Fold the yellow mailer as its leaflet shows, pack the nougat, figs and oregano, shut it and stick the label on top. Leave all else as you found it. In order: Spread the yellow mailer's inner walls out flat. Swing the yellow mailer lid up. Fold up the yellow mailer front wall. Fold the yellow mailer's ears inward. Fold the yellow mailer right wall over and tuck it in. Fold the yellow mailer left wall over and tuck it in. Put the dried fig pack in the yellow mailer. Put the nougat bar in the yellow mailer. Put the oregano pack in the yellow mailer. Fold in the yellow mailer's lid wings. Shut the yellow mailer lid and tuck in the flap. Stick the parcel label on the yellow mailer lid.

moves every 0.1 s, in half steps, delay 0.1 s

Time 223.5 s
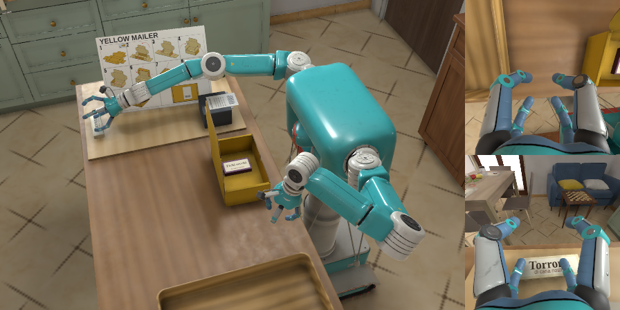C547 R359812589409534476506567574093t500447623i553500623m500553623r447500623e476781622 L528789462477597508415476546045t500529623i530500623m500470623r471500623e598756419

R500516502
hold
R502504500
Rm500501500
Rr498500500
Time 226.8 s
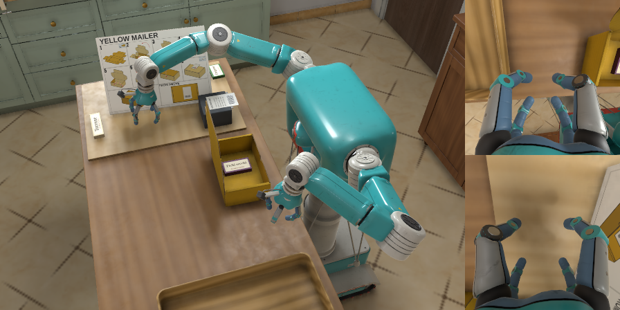C547 R409812591489599496544509589088t500449623i550500623m500551623r449500623e480758628 L528789462477597507415476546045t500529623i530500623m500470623r471500623e598755419

hold
R502496504502500498500
hold
hold
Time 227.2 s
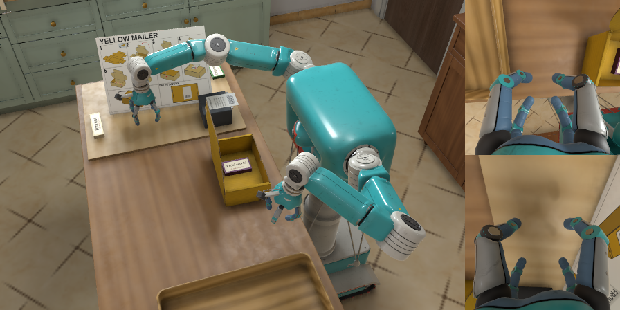C547 R410812592495600498544504590088t500449623i550500623m500551623r449500623e479761624 L528789462477597508415476546045t500529623i530500623m500470623r471500623e598755419

R500498502500502500500 B500500501
R498496506 L504498500 B498500503
R497496508 L508498497500498500500 B496500508
R495496508500502502500 L514496495 B495500513
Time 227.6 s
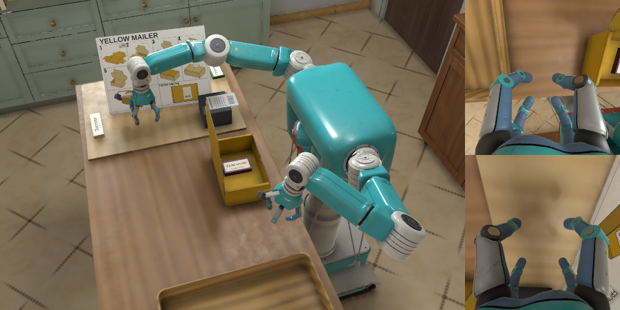C547 R410813592495600498545504589088t500449623i550500623m500551623r449500623e479761623 L529789462477597507414476545045t500529623i530500623m500470623r471500623e601755419

R493496509 L518496493500496500500 B494500517
R491496515500504500500 L516498493500496500500 B492501520
R489496521500504500500 L514498493500496500500 B491501521
R490498529500506500500 L512496495 B490502523
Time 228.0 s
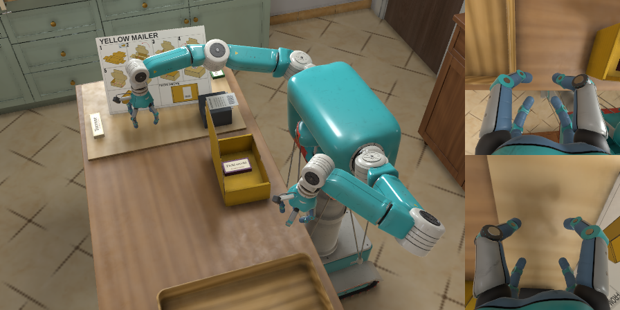C547 R409812588495600498543504590088t500449623i550500623m500551623r449500623e479763619 L539789460476597506411476539045t500529623i530500623m500470623r471500623e611755421

R490498533500506500500 L510496495 B489503524
R490496535500506500500 L510498495500498500500 B490504526
R492496533500508500500 L510498495 B490504528
R494498526500506500500 L508498493 B491505527
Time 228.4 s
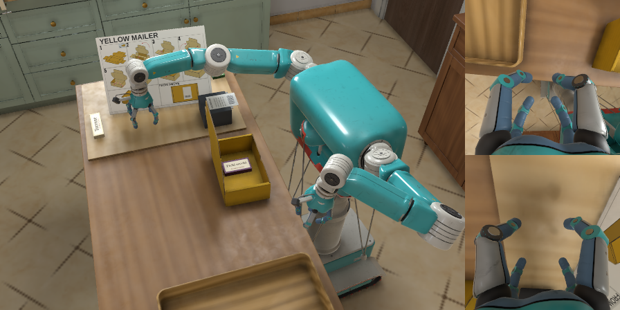C547 R409812587495600498542504590088t500449623i550500623m500551623r449500623e480766613 L552789458476597504409476533045t500529623i530500623m500470623r471500623e629755427

R494498530500506500500 B492506526
R496498532500506500500 L500496498 B493507523
R498498530500506502500 L496498500 B495507521
R502494528500506502500 L494498502500502500500 B497508516
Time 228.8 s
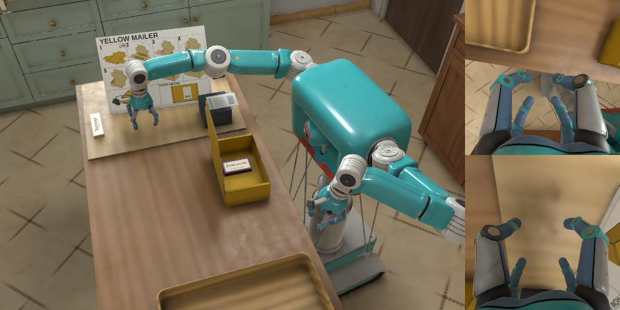C547 R409813586495600498542504591088t500449623i550500623m500551623r449500623e479765614 L560789457476597503407476528045t500529623i530500623m500470623r471500623e638755430

R504496528500504500500 L490498503500504500500
R506498532500504500500 L486496505500504500500 B500509506
R508498532500504500500 L488496505500504500500 B500509504
R508496528500504500500 L494496502 B501510505
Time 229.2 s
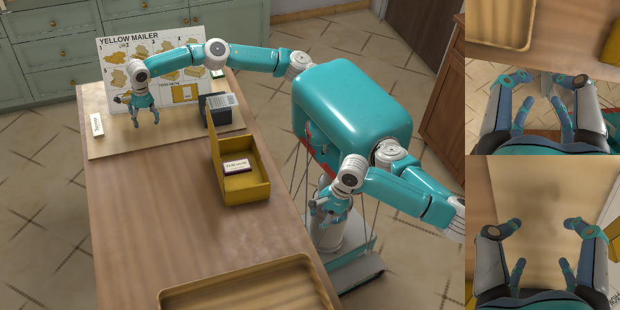C547 R410813590495600498543504590088t500449623i550500623m500551623r449500623e479762622 L559789458476597503407476529045t500529623i530500623m500470623r471500623e638755430

R505496518500504500500 B501510507
R503496514 L502500498 B500510507
R503496520500502500500 L506498500 B500510510
R503496520500504500500 L510496499 B501510513
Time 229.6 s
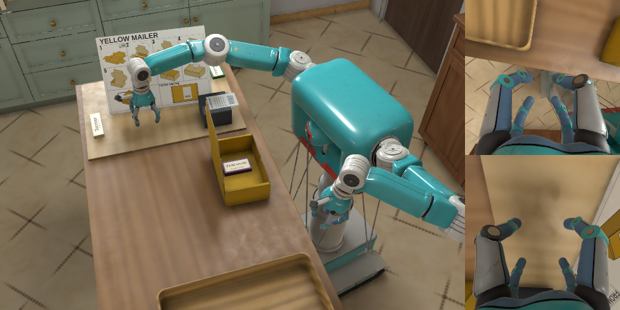C547 R410812591495600498544504590088t500449623i550500623m500551623r449500623e478761625 L562789457476597503407476528045t500529623i530500623m500470623r471500623e641755432

R503498518500504500500 L510498497500498500500 B501511514
R504498524500504500500 L508498497 B500512514
R504496532500504500500 L508496499 B500512517
R504496532500506500500 L510496497498498502500 B500512520
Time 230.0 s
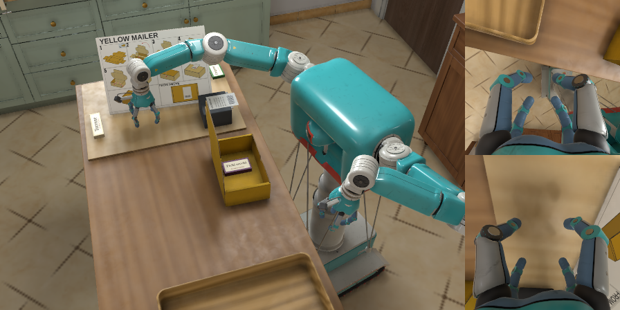C547 R410812590495600498543504590088t500449623i550500623m500551623r449500623e477760625 L568789456476597502406476523045t500529623i530500623m500470623r471500623e648755435

R504498530500506500500 L510498495 B500513521
R504496536500506500500 L510498497500498500500 B500514523
R507496540500506500500 L510496499 B500514524
R507498542500506500500 L508498497 B500515525
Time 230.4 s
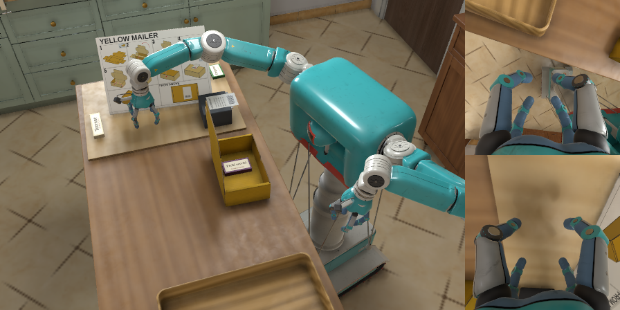C547 R410812588495600498543504590088t500449623i550500623m500551623r449500623e475758627 L576789455475597500404476517045t500529623i530500623m500470623r471500623e658755440

R505498544500508500500 L510498497500498500500 B501516527
R505498548500508500500 L510498497 B501517529
R505498548500508500500 L508498495500498500500 B501518528
R506496556500508500500e511488543 L506498498 B501518529
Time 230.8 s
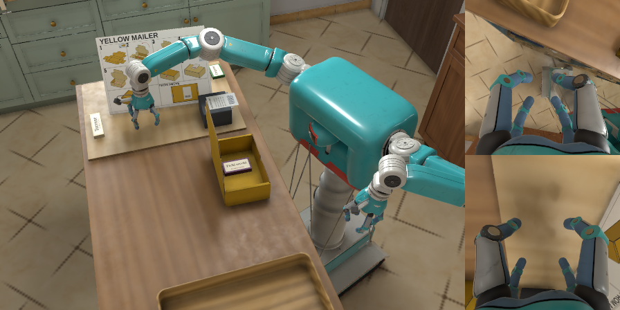C547 R409813587495600498542504591088t500449623i550500623m500551623r449500623e473757629 L586789454475597498403476509045t500529623i530500623m500470623r471500623e669755447

R508496556500508500500 L506496500 B501519529
R508496556498510500500 L506498500 B501520530
R508498558500510500500 L506498498 B501521529
R506498560500510500500 B501522529
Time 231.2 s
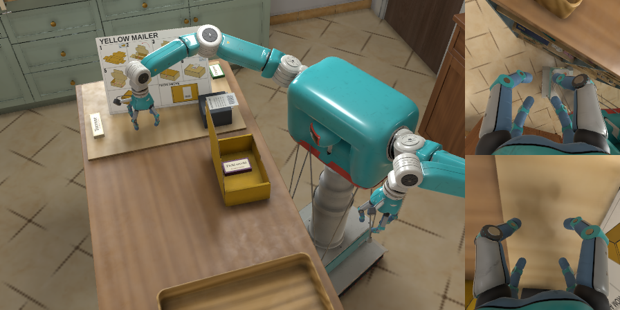C547 R409812586495600498542504591088t500449623i550500623m500551623r449500623e472755630 L595789454476597496403476502045t500529623i530500623m500470623r471500623e677755452

R506498562500510500500 L502496498 B501523529
R508498558500510500500 L504496498 B502523530
R506498558500510500500 B504524527
R504498564500510500500 L496498498 B505524522
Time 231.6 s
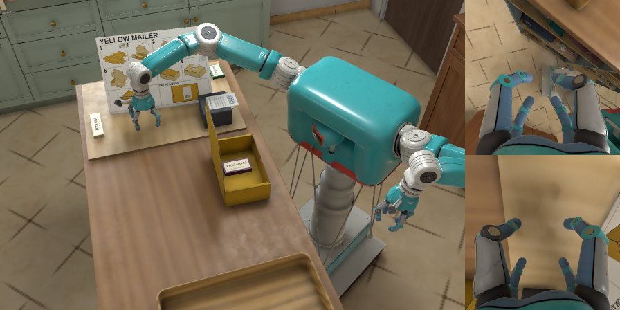C547 R411812584494600498540504591088t500449623i550500623m500551623r449500623e470755632 L609789455476597494403476493045t500529623i530500623m500470623r471500623e692755464

R505498576500512498500 L488498499500502500500 B507524516
R503500580500512498500 L484498497500504500500 B508524512
R499498480500496500500 L502498500500500500500 B500500495
R499496458500494502500 L502496502
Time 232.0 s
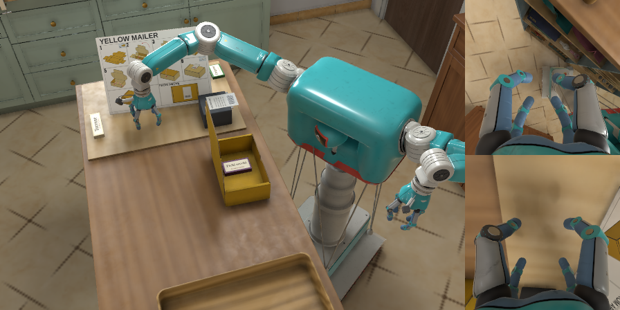C547 R411813585495600497541504591088t500449623i550500623m500551623r449500623e470756634 L614789457476597493404476489045t500529623i530500623m500470623r471500623e697755468

R505496492 L496498500500500500500
R497502510
R498500500 L500498502
R506492494500498500500 L512494505
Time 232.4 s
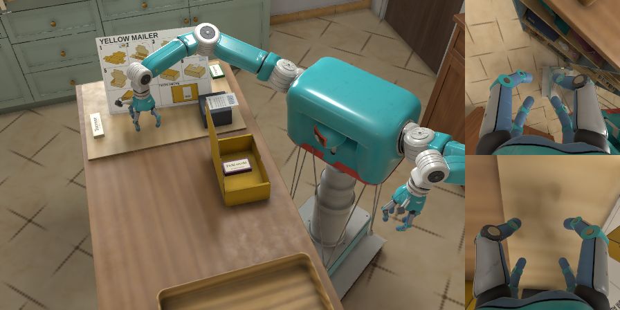C547 R410813586494600498541504591088t500449623i550500623m500551623r449500623e470756634 L611789455477597494403476491045t500529623i530500623m500470623r471500623e694755466

R501494490 L510496505500498500500
R497500490 L504498502500498500500
R500500494 L504498500
R502496498
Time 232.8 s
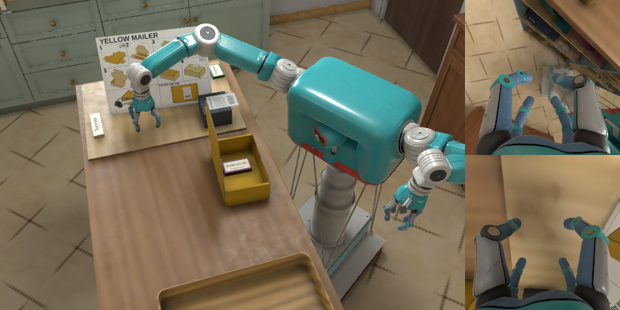C547 R411813584495600498541504591088t500449623i550500623m500551623r449500623e470756632 L612789456476597493403476490045t500529623i530500623m500470623r471500623e695755466

R502496502 B500500500
L498498502
R500498502
hold
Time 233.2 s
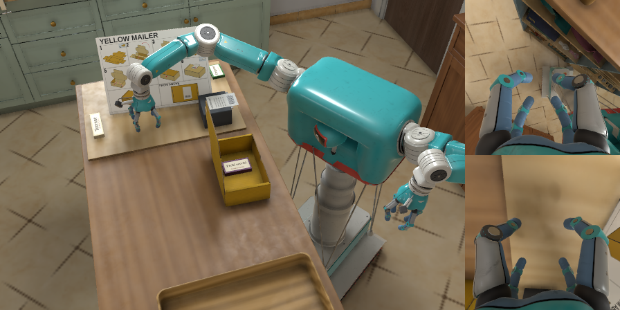C547 R411813584494600498541504591088t500449623i550500623m500551623r449500623e470756632 L612789456476597493403476490045t500529623i530500623m500470623r471500623e695755466

hold
R462490505495504518500t500494500i507500500m500506500r494500500
R424480507488508535500t500485500i515500500m500514500r486500500
R412476510487510541500t500480500i521500500m500520500r480500500
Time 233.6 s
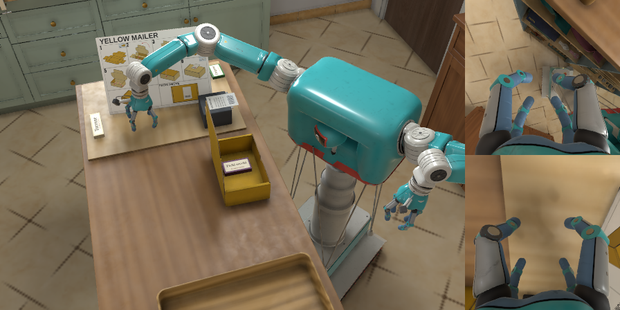C547 R405811584485599495542510590095t500446623i554500623m500554623r446500623e470756633 L612789456476597493404476490045t500529623i530500623m500470623r471500623e695755466

R412478510487510543500
R416482510485506543500t500492499
R421484511485504545500
R423484513487502547500
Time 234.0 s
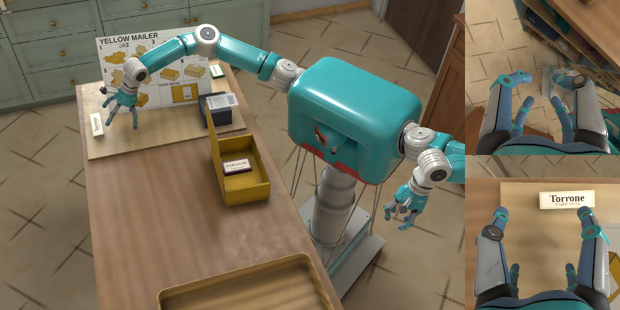C547 R383807586451586486539536585126t500428623i573500623m500572623r428500623e470758635 L612789456476597493404476490045t500529623i530500623m500470623r471500623e695755466

R425486513487500547500
R427488511487500545500
R427490511489500541500
R428494507492500533500
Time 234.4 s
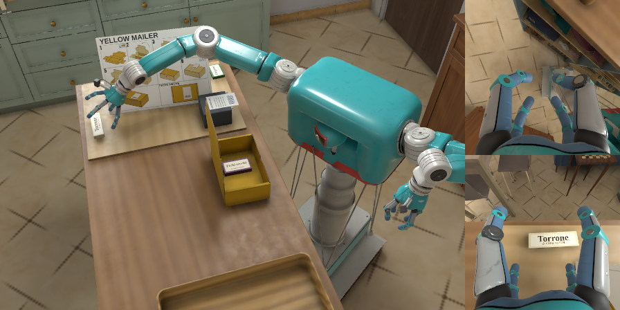C547 R367804588428566479526553581126t500427623i573500623m500572623r428500623e469760636 L612789456476597493404476490045t500529623i530500623m500470623r471500623e695755466

R430498505494500526500
R430500501494498524500
R434500502493498522500
R460500503497500514500
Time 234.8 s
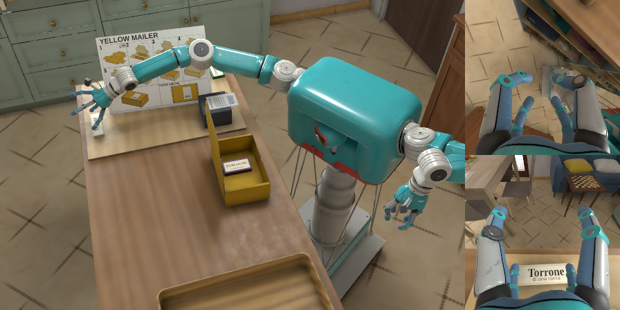C547 R350804589416548475512562577126t500427623i573500623m500572623r428500623e464771624 L612789456476597493404476490045t500529623i530500623m500470623r471500623e695755466

hold
hold
R502496502
R500502502
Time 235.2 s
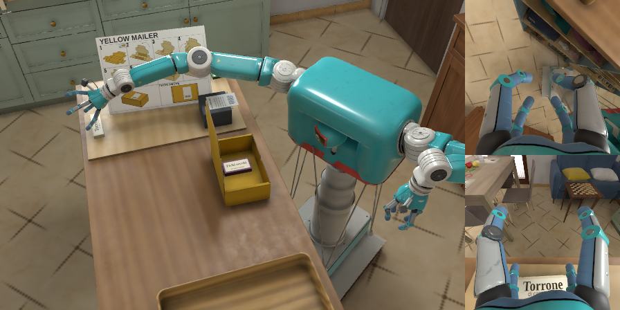C547 R348804589414546475511563577126t500427623i573500623m500572623r428500623e464773622 L612789456476597493404476490045t500529623i530500623m500470623r471500623e695755466

R496516500498498500500
R492528501498494500500
R494534500
R500526500500498500500
